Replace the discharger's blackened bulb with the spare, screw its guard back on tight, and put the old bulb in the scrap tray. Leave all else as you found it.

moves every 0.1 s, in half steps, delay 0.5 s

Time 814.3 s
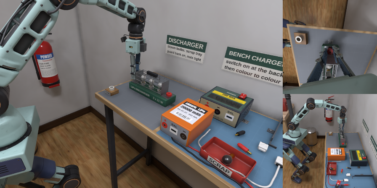C529 R495587454500600500544500590022e443496386

hold
hold
R502500500500506500500
R502500500500538500500
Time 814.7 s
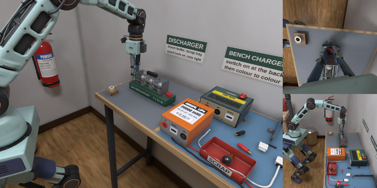C529 R495588454500600500544500590022e443496386

R503500503500568500510
R503500503498550500505
R500500502498518500500
R489500501
R486498497
R504500483
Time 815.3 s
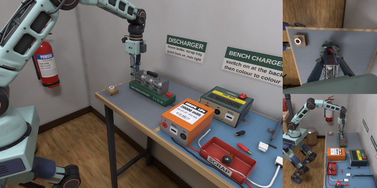C529 R495588454500600500554500584022e443496387

R522500468
R529500476
R520500501
R496500526
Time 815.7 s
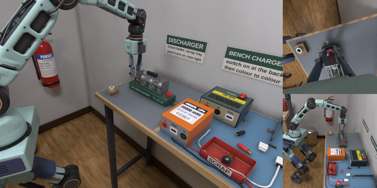C529 R495588454500600499572501569027e441496388

R475502535
R471500524
R480500499
R504500474
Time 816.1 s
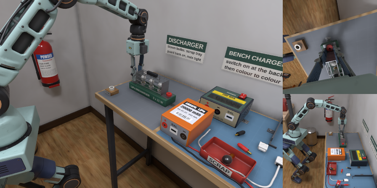C529 R498587451500600500572500569027e442496387

R526500463
R531500477
R518500500
R495500528
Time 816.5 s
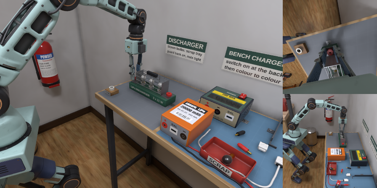C529 R495588455500600499572501569027e442496389

R475500535
R469500525
R480500499
R504500474
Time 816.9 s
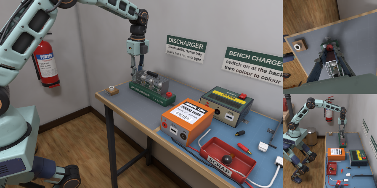C529 R498588451500600500572500569027e442496387

R528500464
R531500477
R520500501
R496500526
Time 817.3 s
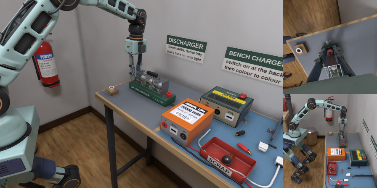C529 R495588456500600499572501569027e441496390

R475500535
R469500525e490492500
R479500501
R505500472
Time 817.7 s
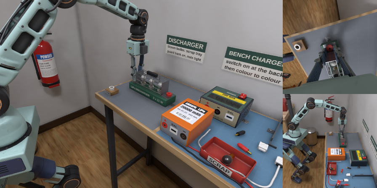C529 R498588451500600500572500570027e442496387

R526500463
R531502477
R520502501
R495502528
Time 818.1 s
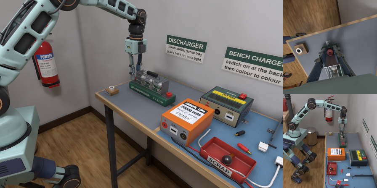C529 R495588456500600499572501570027e442497389

R475500535
R471500524
R480500499
R504500474
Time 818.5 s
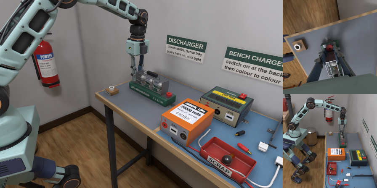C529 R498588451500600500572500570027e443496387

R525500465
R529500476
R518500500
R496500526
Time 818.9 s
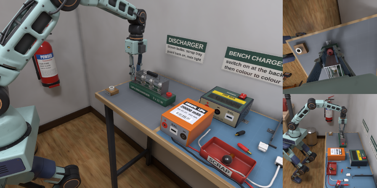C529 R495588455500600499572501570027e442497389

R475500535
R469500525
R480500499
R504500474
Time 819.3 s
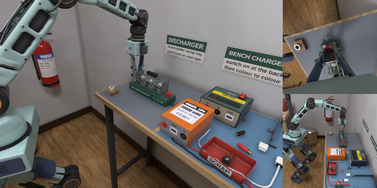C529 R498588451500600500572500570027e443496387

R526500463
R531500475
R520500501
R496500526
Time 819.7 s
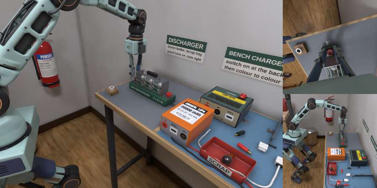C529 R495588455500600499572501570028e442496389

R475500535
R469500523
R479500501
R504500474
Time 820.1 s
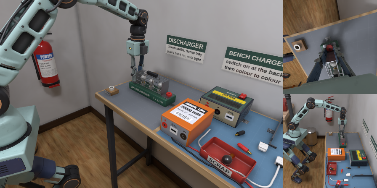C529 R499588451500600500572500570027e442496387

R526500463
R529502476
R521502499
R501500521
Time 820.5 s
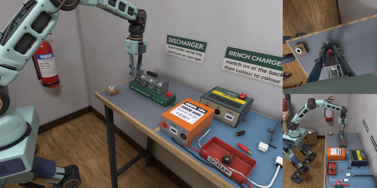C529 R495588456500600499572501570027e441496390

R486500530
R485500527
hold
hold
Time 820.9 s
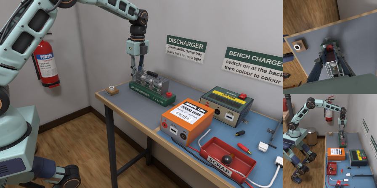C529 R498588451500600500572500570027e442496387

hold
R490500506e497492489
R482500500
R499500481
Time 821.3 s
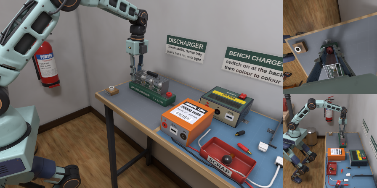C529 R497588454499600498572502570028e442497390

R523498467
R531498477
R520500501
R496502526
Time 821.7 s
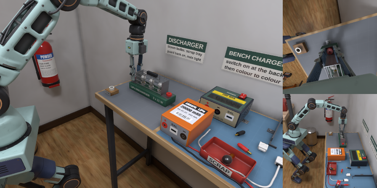C529 R496588455500600499572501569027e442497389

R475502535
R469500525
R479500501
R504500474
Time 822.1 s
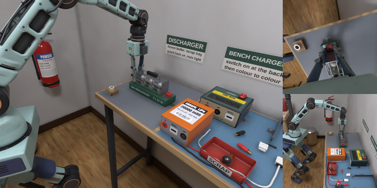C529 R498588451500600500572500570027e443496387

R528500464
R531500475
R520500501
R495500528
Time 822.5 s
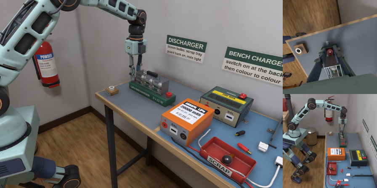C529 R495588456500600499572501570027e442497389

R475502535
R469500525
R479500501
R504500474
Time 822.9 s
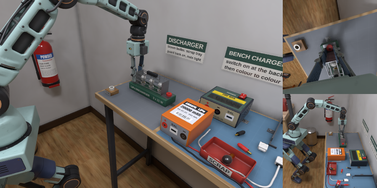C529 R498588451500600500572500570027e443496387

R525500465
R531500477
R520500501
R496500526
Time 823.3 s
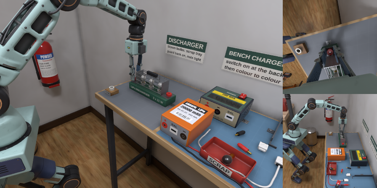C529 R495589455500600499572501570027e442497390

R475500535
R469500525
R480500499
R504500474
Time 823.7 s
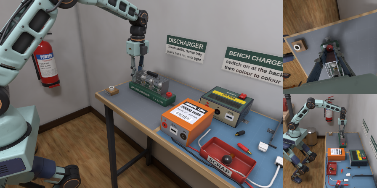C529 R498588451500600500572500570027e442496387

R525498465
R531498477
R520500501
R496502526
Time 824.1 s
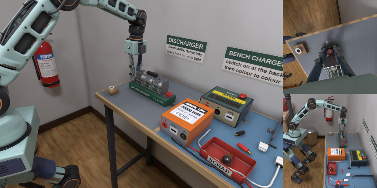C529 R495589455500600499572501570027e442497390

R475502535e497506512
R469500525
R480500499
R504500476
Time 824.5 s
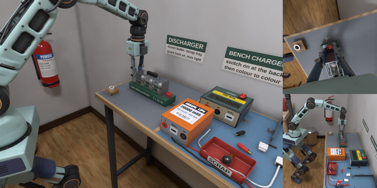C529 R498588451500600500572500570028e442496387

R526498463
R532500473
R523500498
R501500521
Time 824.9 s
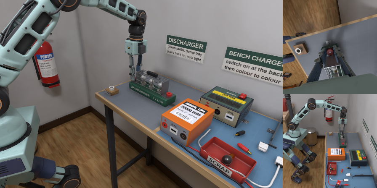C529 R495589455500600499572501570027e442497389

R485500527500494498500
R478500523502468499500
R479500511502446500487
R490500500502462500500
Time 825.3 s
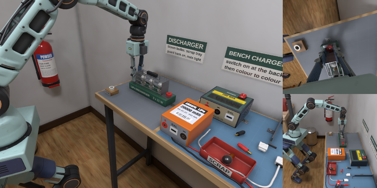C529 R498588451500600500572500570027e443496387

R499500498502486500500
hold
hold
hold
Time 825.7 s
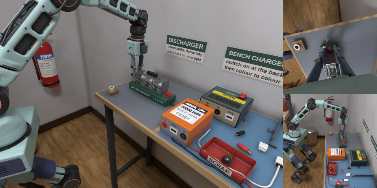C529 R497588454500600499564501577028e443497388

R500500500500502500500
R500500500500518500500
R501500502500534500500
R501500502500538500500
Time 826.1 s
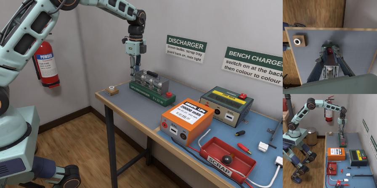C529 R495588454500600499550501587022e443496387

R501500502500534500500
R501500502500524500500
R500500500500516500500
R500500500
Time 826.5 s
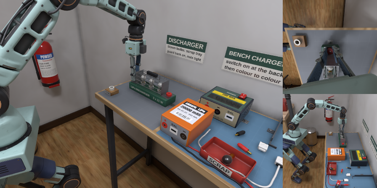C529 R495588454500600499554501584022e443496387

hold
hold
R500500500500508500500
R502500500500514500500
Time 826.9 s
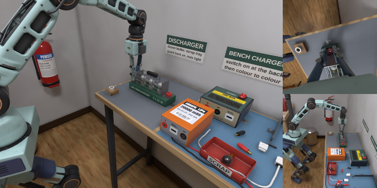C529 R496588454500600499571501570022e442496389

R502500500500514500500
R500500502500512500500
R500500502500510498500
R500500500500508498500
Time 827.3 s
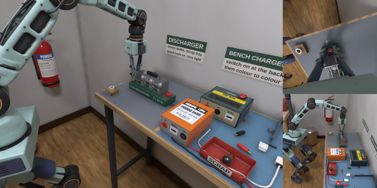C529 R496588454500600500573501568022e442496389

hold
R500500500500504500500
hold
hold
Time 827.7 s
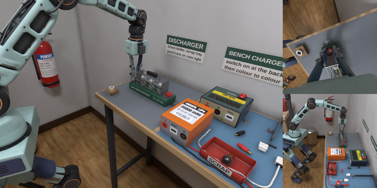C529 R496588454500600500578501562022e441496389

R500500500500504500510
R500500500500502500508
hold
R500500500500502500500
R500492502
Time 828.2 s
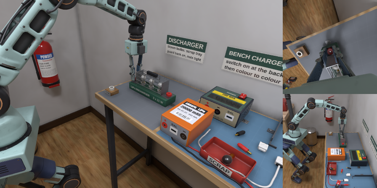C529 R496588454500600500580500561022e441496389

R498476501
R487464495
R471464483
R458468471500498500503
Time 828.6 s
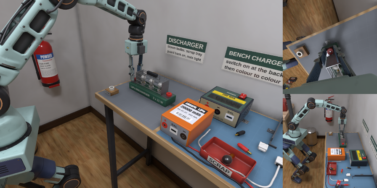C529 R496588454500600500580500560030e441496389

R450468461500492498500
R457468458502482492514
R470464462504466484500
R482462465505456481519
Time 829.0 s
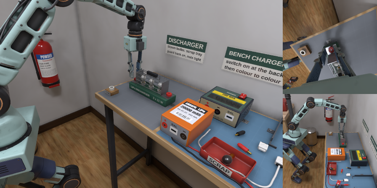C529 R495584454500600500580500559030e439494388

R486462466505456481500
R488462466506456483519
R488460466507454481500
R488458466507454481519
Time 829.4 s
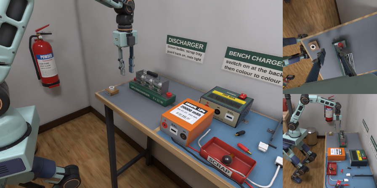C529 R484576446505600502574495567045e429485380

R488460466505456481500
R489466468504460483514
R490470475503466486500
R494480484502478490500
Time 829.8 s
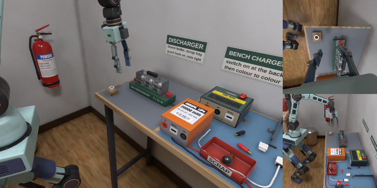C529 R481567438518598511545482588069e415477367

R498492493501490496500
hold
hold
hold
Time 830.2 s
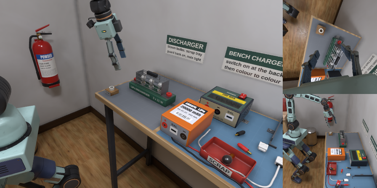C529 R479559431527594523512473596090e399473357

hold
hold
hold
hold
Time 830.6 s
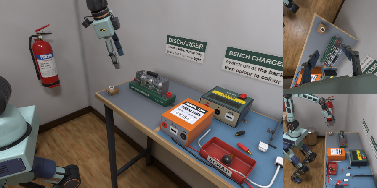C529 R478557429528593526504472596090e394472354

hold
hold
hold
hold
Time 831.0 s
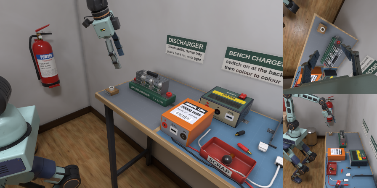C529 R478557429528593525504472596090e395472354

hold
hold
hold
hold
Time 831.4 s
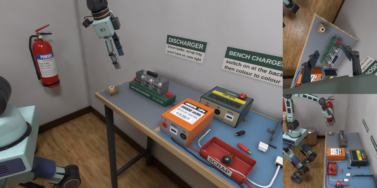C529 R478557429528593525504473596090e395472354

done
